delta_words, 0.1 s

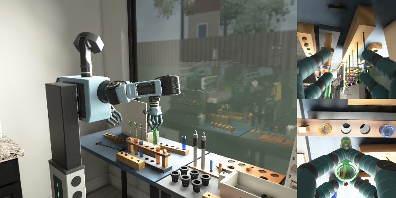R 31 431 1412, 2 100 2, -72 0 69, 0, tips 19 -6 131, 19 6 131, -19 6 130, -19 -6 130. L -240 472 1684, 57 74 -35, 52 0 85, 39, tips 19 28 131, 19 -28 131, -19 -27 131, -19 27 131. Base. Camera 673, 0 18 98, 100 2 0

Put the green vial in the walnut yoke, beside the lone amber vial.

R left 19 down 2 near 18 tipnear 1 cw 1 tipleft 1t500508496i500487494m500491496r500510496 L right 0t500500501i500501500m500500500r500500500
